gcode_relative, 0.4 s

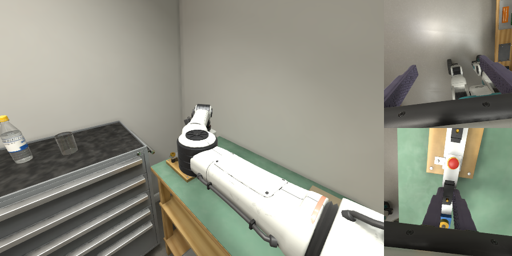R 575 -473 93, 2 0 -100, -2 -100 0, 19. L 409 163 319, 0 0 -100, 0 -100 0, 128. Base. Head -40 25. Camera 141 -59 561, 70 -58 -42, -64 -77 0

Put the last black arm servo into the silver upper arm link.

T1 G91 G1 X-0.1 Y0.0 Z-3.2 A0.0 B0.0 C0.0 S28.9
